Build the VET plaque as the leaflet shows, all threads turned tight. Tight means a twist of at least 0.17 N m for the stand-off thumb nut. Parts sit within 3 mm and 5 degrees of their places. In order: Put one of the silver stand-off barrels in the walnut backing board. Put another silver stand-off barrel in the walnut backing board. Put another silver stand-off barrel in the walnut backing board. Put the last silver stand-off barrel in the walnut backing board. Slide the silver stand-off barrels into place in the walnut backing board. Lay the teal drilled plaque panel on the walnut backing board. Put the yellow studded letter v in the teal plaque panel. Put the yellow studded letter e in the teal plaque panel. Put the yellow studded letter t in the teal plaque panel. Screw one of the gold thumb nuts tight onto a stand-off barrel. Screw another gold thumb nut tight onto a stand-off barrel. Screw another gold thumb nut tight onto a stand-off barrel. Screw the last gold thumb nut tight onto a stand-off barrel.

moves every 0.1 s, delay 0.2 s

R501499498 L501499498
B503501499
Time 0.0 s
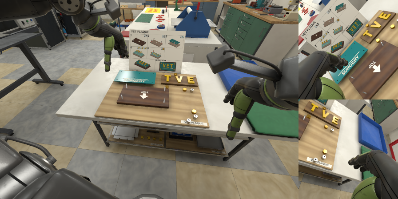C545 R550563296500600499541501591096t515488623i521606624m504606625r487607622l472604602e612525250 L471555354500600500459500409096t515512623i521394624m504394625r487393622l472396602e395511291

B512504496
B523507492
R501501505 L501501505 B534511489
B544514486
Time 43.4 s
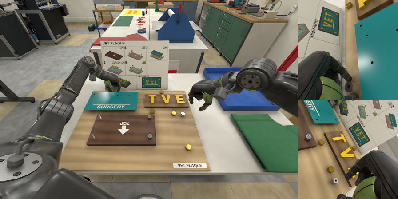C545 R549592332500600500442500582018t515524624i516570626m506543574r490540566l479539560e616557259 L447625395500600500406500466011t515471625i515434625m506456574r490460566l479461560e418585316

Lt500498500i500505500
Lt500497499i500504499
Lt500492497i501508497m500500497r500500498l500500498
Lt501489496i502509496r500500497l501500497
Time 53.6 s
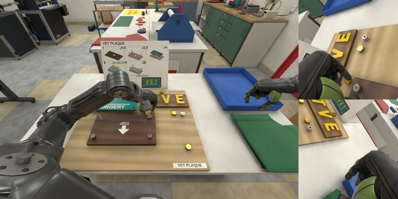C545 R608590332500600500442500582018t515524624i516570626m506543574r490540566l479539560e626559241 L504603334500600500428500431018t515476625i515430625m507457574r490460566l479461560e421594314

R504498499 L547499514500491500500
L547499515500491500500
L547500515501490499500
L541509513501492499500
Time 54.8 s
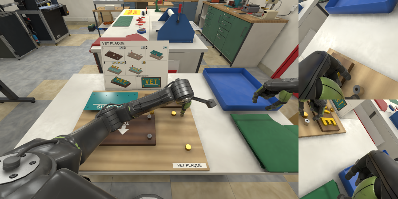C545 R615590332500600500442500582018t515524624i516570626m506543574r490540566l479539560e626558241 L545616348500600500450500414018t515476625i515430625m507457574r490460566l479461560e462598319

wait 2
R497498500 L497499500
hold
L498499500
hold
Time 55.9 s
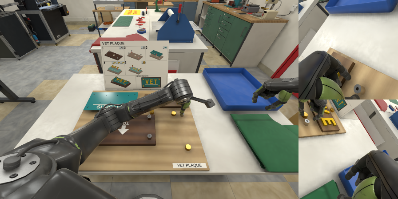C545 R614590332500600500442500582018t515524624i516570626m506543574r490540566l479539560e626558242 L544616348500600500450500414018t515476625i515430625m507457574r490460566l479461560e461598319

L500504500500499500500
L499504499
L499504499
L499504500
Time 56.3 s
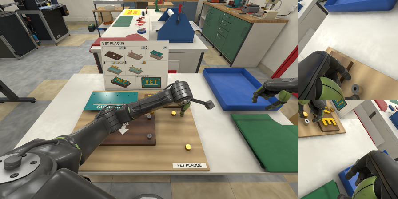C545 R614590332500600500442500582018t515524624i516570626m506543574r490540566l479539560e626558242 L545619348500600500450500413018t515476625i515430625m507457574r490460566l479461560e461599318

L499505500
L498505499
L498504499
L499504500
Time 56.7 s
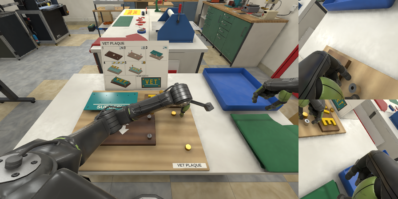C545 R614590332500600500442500582018t515524624i516570626m506543574r490540566l479539560e626558242 L545621348500600500450500413018t515476625i515430625m507457574r490460566l479461560e461600317

L499504500
L499504499
L499504499
L498504500
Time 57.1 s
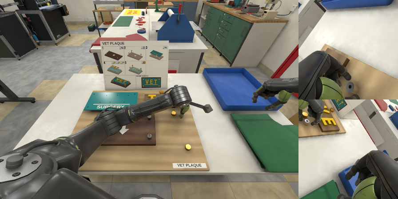C545 R614590332500600500442500582018t515524624i516570626m506543574r490540566l479539560e626558242 L545623348500600500450500413018t515476625i515430625m507457574r490460566l479461560e461601317

L498503500
hold
hold
L499499499t500495500i500504500
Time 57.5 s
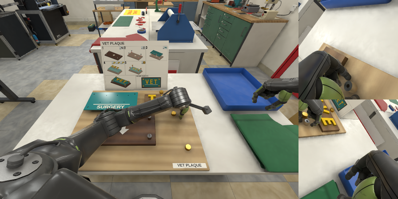C545 R614590332500600500442500582018t515524624i516570626m506543574r490540566l479539560e626558242 L544625348500600500450500413018t515476625i515430625m507457574r490460566l479461560e460602316

L499498499
Lt500494500
Lt500495500i500504500
Lt500495500
Lt500495500i500504500
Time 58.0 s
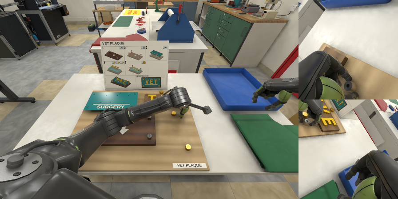C545 R614590332500600500442500582018t515524624i516570626m506543574r490540566l479539560e626558242 L544625348500600500450500413010t516470625i516434625m507457574r490460566l479461560e460602316

Lt499495500i500504500
Lt500500499i500502500
Lt500495498i500504499r500500499l500500499
Lt501491497i501508498m500500497r500500497l500500497
Lt501489497i501509497
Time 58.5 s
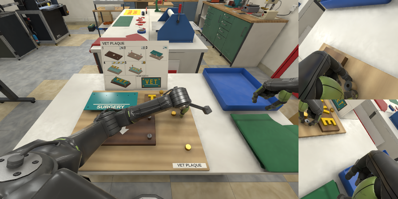C545 R614590332500600500442500582018t515524624i516570626m506543574r490540566l479539560e626558242 L545625348500600500450500413005t515467625i515437626m507457574r490460566l479461560e460602316

Lm500500497r500500497l501500497
Lt501490497i502509497m500500497r500500497l501499498
Lm500500497r500500497l501499498
Lm500500497r500500497l500500498
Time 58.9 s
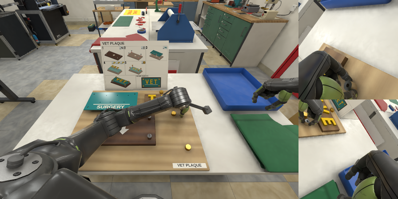C545 R614590332500600500442500582018t515524624i516570626m506543574r490540566l479539560e626558241 L544625348500600500450500413004t515466624i515438625m507457571r490460563l479460557e460602316

hold
L499497499m500500497r500499497l500500498
L499487499
L499474500
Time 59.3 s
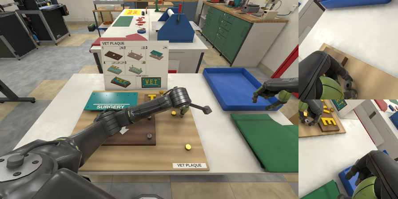C545 R614590332500600500442500582018t515524624i516570626m506543574r490540566l479539560e626558241 L544625348500600500450500413004t515465624i516438625m507456568r490460560l479460554e460602316

L498461500m500500497r500499498l500499498e507481512
L494455499
L479461498
L463473497m500499499r499499499l500499499
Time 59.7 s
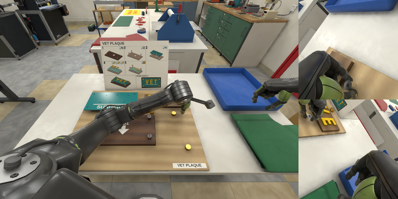C545 R614590332500600500442500582018t515524624i516570626m506543574r490540566l479539560e626558241 L544615348500600500450500413004t515465624i516438625m507456565r490459558l479459552e462597319

L452486497
L447495497
L446499496
L447500495
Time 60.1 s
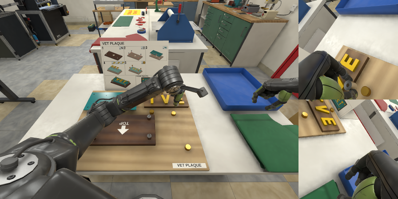C545 R614590332500600500442500582018t515524624i516570626m506543574r490540566l479539560e625558241 L531603347500600501450501413004t515465624i516438625m507456563r490458556l478458551e452594322

L447500496
L447500496
L447499496
L447499496499500500500e443485476
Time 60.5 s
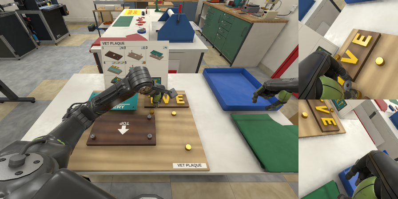C545 R614590332500600500442500582018t515524624i516570626m506543574r490540566l479539560e626558241 L508603346500600501450501413004t515465624i516438625m507455563r490458556l478458551e431595317

L447500496
L449500496
L459499496
L468499497
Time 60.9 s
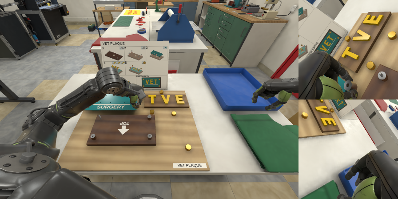C545 R614590332500600500442500582018t515524624i516570626m506543574r490540566l479539560e626558242 L485603344500600500450500413004t515465624i516438625m507455563r490458556l478458551e406589306

L473499498
L474499498e473467476
L476499497e481481477
L478499496e492510479
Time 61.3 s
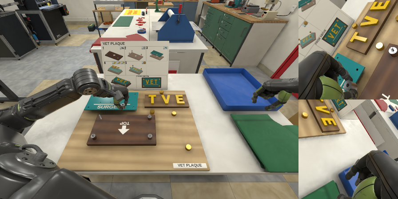C545 R615590332500600500442500582018t515524624i516570626m506543574r490540566l479539560e626558242 L470603343500600500450500413004t515465624i516438625m507455563r490458556l478458551e389576294

L477499497e499530479
L477499498e503533481
L474499498t502490497r500499500
L464500496
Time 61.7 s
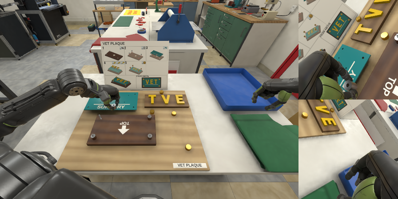C544 R615590333500600500442500582018t515524624i516570626m506543574r490540566l479539560e626558242 L460603342501600500450500413004t515465624i516438625m507455563r490458556l478458551e384578284

L459502495
L469506496
L483508497
L493505499
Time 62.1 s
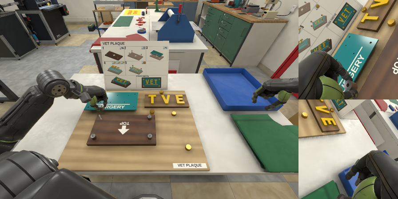C545 R615590332500600500442500582018t515524624i516570626m506543574r490540566l479539560e626558242 L445604341501600500450500413004t516465624i516438625m507455563r490457556l478458551e386591272

hold
hold
hold
hold
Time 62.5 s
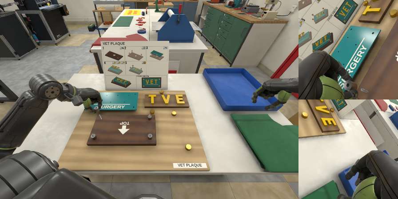C544 R615590333500600500442500582018t515524624i516570626m506543574r490540566l479539560e626558242 L440606341500600500450500413004t516465624i516438625m507455563r490457556l478458551e387594268

hold
L502498498
hold
hold
hold
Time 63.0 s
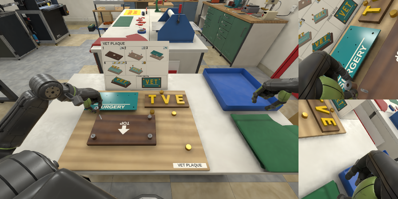C544 R615590333500600500442500582018t515524624i516570626m506543574r490540566l479539560e626558242 L441606341500600500450500413004t516465624i516438625m507455563r490457556l478458551e387594268

hold
L501501498
L501503497
L500504497
L500504497
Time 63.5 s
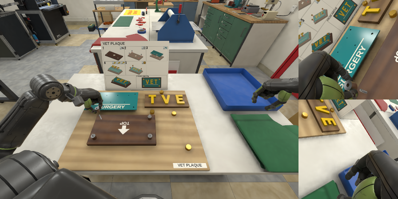C544 R615590333500600500442500582018t515524624i516570626m506543574r490540566l479539560e626558242 L441607340500600500450500413004t516465624i516438625m507455563r490457556l478458551e387594268

L501504498
L501504498
L500504498
L500504499
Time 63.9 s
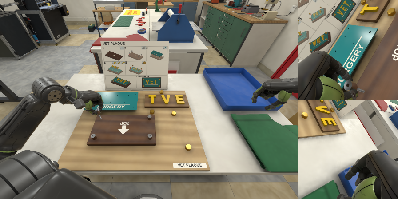C544 R615590333500600500442500582018t515524624i516570626m506543574r490540566l479539560e626558242 L441609340500600500450500413004t516465624i516438625m507455563r490457556l478458551e387596267

L500505499
L500505499
L500504499
L500504499
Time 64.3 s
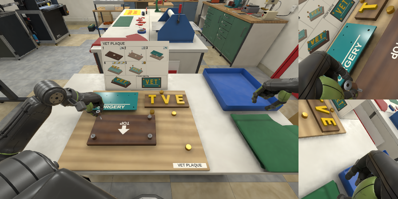C544 R615590333500600500442500582018t515524624i516570626m506543574r490540566l479539560e626558242 L441611340500600500450500413004t516465624i516438625m507455563r490457556l478458551e388597265

L500504499
L500504499
L500504499
L500504499
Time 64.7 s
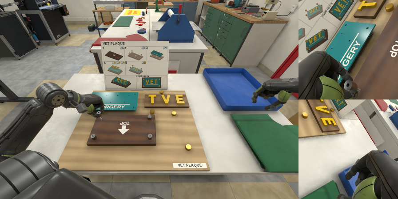C544 R615590333500600500442500582018t515524624i516570626m506543574r490540566l479539560e626558242 L441614340500600500450500413004t516465624i516438625m507455563r490457556l478458551e388598264

L500504499
L500504499
L500504499
L500504498
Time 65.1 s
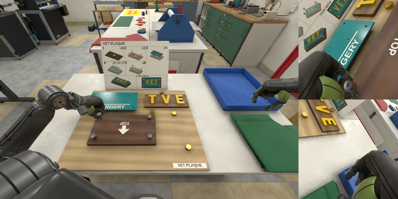C544 R615590333500600500442500582018t515524624i516570626m506543574r490540566l479539560e626558242 L441616340500600500450500413004t516465624i516438625m507455563r490457556l478458551e389598263

L500504498
L500504499
L500505499
L500504499
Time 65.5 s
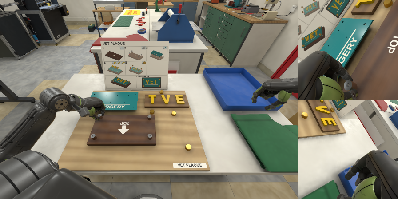C544 R615590333500600500442500582018t515524624i516570626m506543574r490540566l479539560e626558242 L441618340500600500450500413004t516465624i516437625m507455563r490457556l478458551e389599262

L500504499t502491498i501510497
L500503499
hold
L500499499
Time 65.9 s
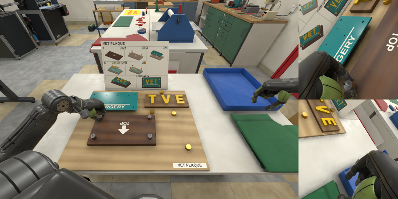C544 R615590333500600500442500582018t515524624i516570626m506543574r490540566l479539560e626558242 L441621340500600500450500413004t516466624i516438625m507455563r490457556l478458551e389600261

hold
hold
hold
hold
Lt500491497
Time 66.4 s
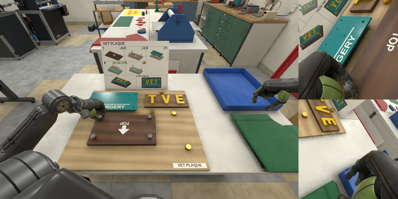C544 R615590333500600500442500582018t515524624i516570626m506543574r490540566l479539560e626558242 L441620340500600500450500413004t517466625i516438625m507455563r490457556l478458551e389600261

Lt500494498i501506498
Lt500499500i500501500
Lt500502500i500498500
Lt500504500i500496500
Lt500510500i500493500m500500502r500501501l500501501
Lt499509500i499493500m500501506r500503503
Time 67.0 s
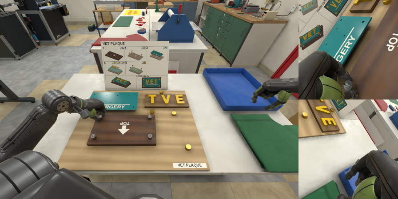C544 R615590333500600500442500582018t515524624i516570626m506543574r490540566l479539560e626558242 L441621340500600500450500413007t517467625i516436625m507455563r490457556l478458551e389600261

Li500498500r500502506l501502505
Lm499500506r500501504l501501504
Lt499500500m499500506r500500503l501501506
Lr500500502
